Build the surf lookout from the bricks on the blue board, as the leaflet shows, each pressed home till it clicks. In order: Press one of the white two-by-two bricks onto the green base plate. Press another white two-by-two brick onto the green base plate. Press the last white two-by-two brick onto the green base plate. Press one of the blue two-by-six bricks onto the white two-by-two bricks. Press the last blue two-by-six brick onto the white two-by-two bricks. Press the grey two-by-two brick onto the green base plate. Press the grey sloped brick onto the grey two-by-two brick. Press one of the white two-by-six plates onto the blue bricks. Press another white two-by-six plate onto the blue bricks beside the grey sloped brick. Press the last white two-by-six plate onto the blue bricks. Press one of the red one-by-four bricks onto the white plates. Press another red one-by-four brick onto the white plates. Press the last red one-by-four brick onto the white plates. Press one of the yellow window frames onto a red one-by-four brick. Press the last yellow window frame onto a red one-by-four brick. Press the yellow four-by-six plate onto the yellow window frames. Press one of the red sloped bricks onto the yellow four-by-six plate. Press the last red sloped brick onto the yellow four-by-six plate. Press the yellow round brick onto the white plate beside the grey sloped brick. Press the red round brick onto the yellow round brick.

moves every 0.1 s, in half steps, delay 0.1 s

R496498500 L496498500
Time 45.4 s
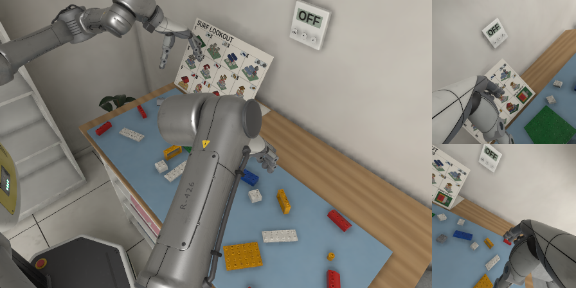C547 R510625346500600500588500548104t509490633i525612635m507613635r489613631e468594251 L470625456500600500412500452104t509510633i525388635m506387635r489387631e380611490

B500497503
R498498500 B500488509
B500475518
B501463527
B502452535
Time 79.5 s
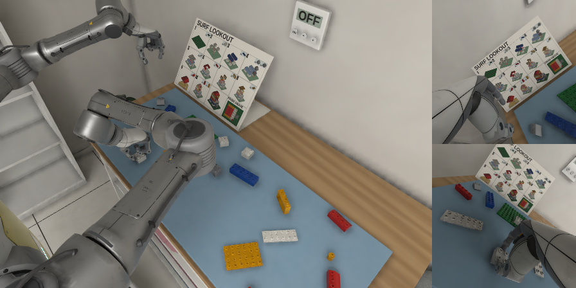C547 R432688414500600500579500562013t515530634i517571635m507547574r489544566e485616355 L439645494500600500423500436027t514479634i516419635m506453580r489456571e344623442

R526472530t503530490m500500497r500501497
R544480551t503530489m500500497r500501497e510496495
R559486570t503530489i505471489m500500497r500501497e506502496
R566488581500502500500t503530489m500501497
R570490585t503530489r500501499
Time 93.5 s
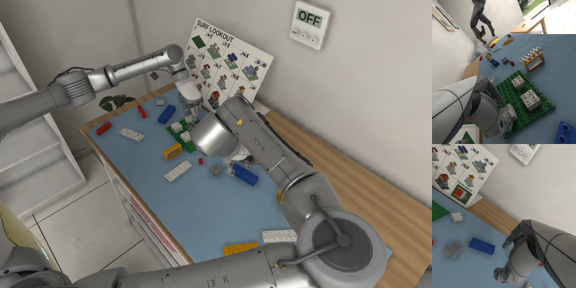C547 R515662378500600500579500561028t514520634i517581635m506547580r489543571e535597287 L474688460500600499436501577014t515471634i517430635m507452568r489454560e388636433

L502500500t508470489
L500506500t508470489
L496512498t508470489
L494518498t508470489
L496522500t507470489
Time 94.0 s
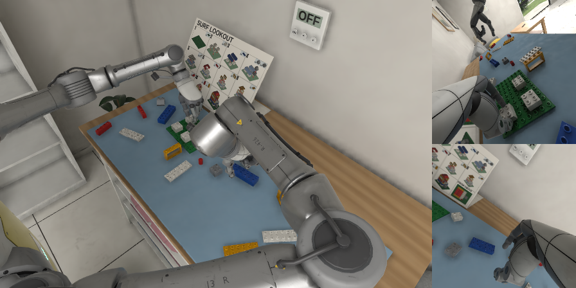C547 R515662378500600500579500561028t514520634i517581635m506547580r489543571e535597287 L474688460501600499436501577014t515471634i517430635m507452568r489454560e389636433

Lt507470489
hold
Lt503470490i505530488
Lt503470490
L496514498t502482495i503519494
L498506498t500497499i501503499
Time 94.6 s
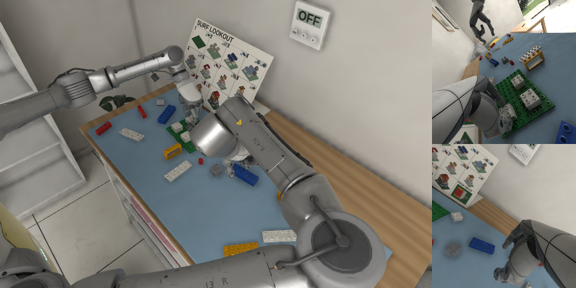C547 R515662378500600500579500561028t514520634i517581635m506547580r489543571e535597287 L474689460501600500436501577014t515471634i516430635m507452568r489454560e389636433

L498500498t500500499i500499500
Lt500500499
Lt500499500i500499500
Lt500500501
Lt499503500i500497500
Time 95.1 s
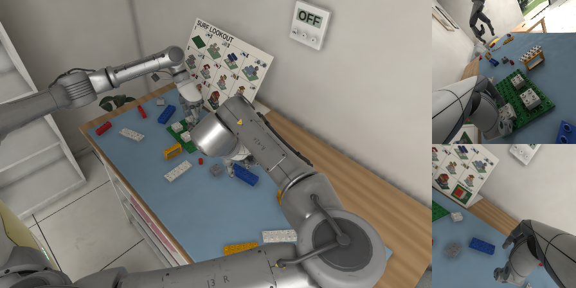C547 R515662378500600500579500561028t514520634i517581635m506547580r489543571e535597286 L474689460500600499436501577018t515473634i516427635m507452568r489454560e389636433

L498496498t499507500i500492500m500501505r500502504
Lt499508500i500492500m500501506r500501506
Lt499504500m500500506r500501506
Lm500500507r500501506
Lm500500506r500501505
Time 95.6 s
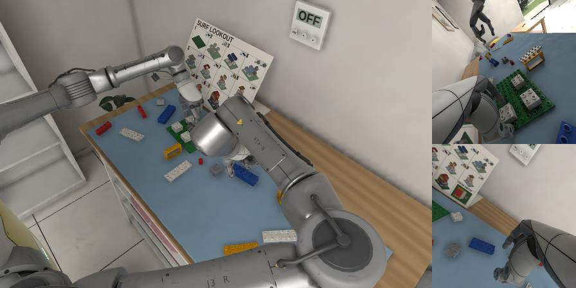C547 R515662378500600500579500561028t514520634i517581635m506547580r489543571e535597286 L474689460500600499436501577029t514480634i516419635m507453576r489456568e389636433

R498498506500502500500 L496490498
R494498522500506500500 L494470498m500500502
R489498543500512500500 L488454503500494500500
R483502569500518500500 L475454510500486500500
R480508587500522500500 L461464515500476500500
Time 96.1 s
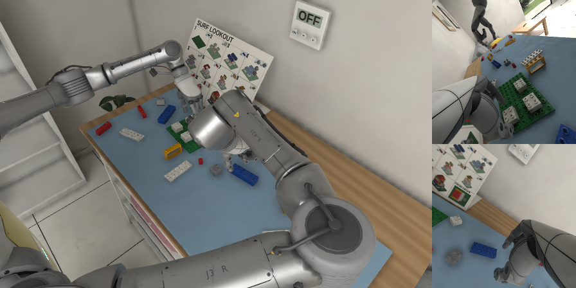C547 R513662387500600500584500554028t514520634i517581635m506547580r489543571e533598297 L472682461500600500433500574028t514480634i516418635m507453580r489456571e384634435

R479516597500524498500 L451478518500470500500e432502521
R479522599502526498500 L444490520500468500500
R481528597502526498500 L440498522498466500500
R481534595502524498500 L440502522498464500500
R481538593502522498500 L442506522500464500500
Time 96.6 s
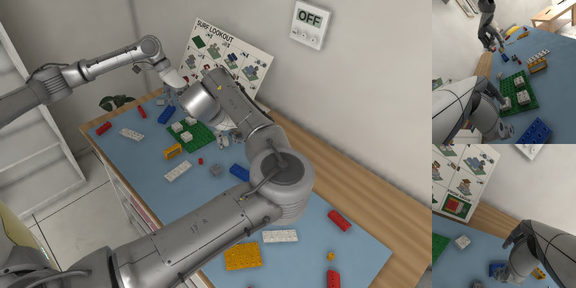C547 R509669412500600499594501534028t514520634i517581635m506547580r489543571e520604324 L458679467500600500414500551028t514480634i516418635m507453580r489456571e363637439

R484542589502522498500 L449508518500466500500
R486542579502522498500 L461508513500476500500
R489540565502518498500 L475506506500486500500
R493532546504512498500 L488502501500494500500
R494520528504508498500
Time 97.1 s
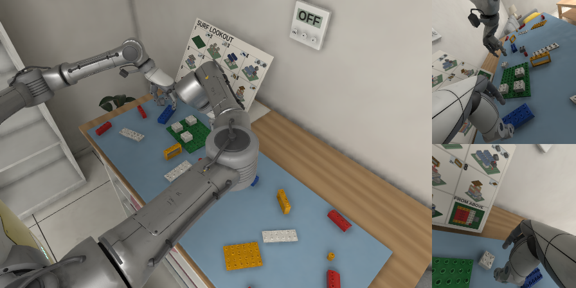C547 R505680432500600498598501518028t514520634i517581635m506547580r489543571e503612344 L449682471500600500406500534028t514480634i516418635m507453580r489456571e351639439

hold
R500500500
hold
hold
R500498498
hold
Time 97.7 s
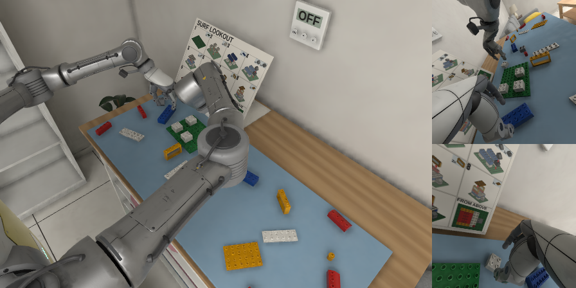C547 R505681433500600500599500516028t514520634i517581635m506547580r489543571e501613345 L449681471500600500406500534028t514480634i516418635m507453580r489456571e351639439

R500514498
R500532496t500501500
R502542496t501505500i500496500
R502538496i500495500
R500524496500498500500t501505500
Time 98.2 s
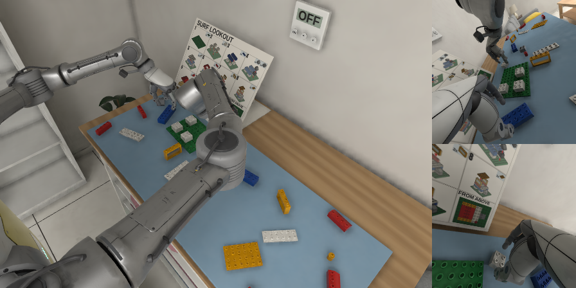C547 R505688433500600500599500516023t514524634i517578635m506547580r489543571e500617346 L449682471500600500406500534028t514480634i516418635m507453580r489456571e351639439

Rt501504500i500495500
Rt500504500i499495500
Rt500501500i500498500
Rt501511497i501489497m500500498r500500499
Rt502523493i503478493m500500496r500500497
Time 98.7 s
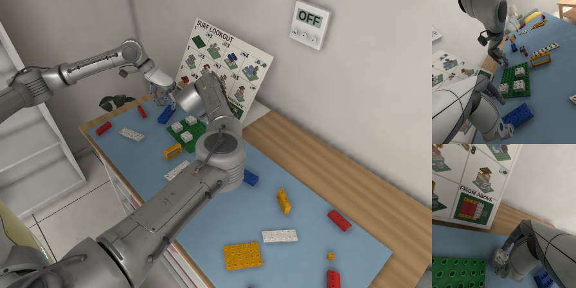C547 R505690433500600500599500517015t515528634i517573635m506547580r489543571e500617346 L449681470500600500406500534028t514480634i516418635m507453580r489456571e351639439

Rt503531489i504470488
Rt503529490m500500497r500500497 L500496498
R498486498t502529490i505471489m500500497r500500497 L495484508
R494470502500498500500t502529490m500500497r500500497 L488468523
R479464509500488500500t502529490m500500497r500501497 L479448545
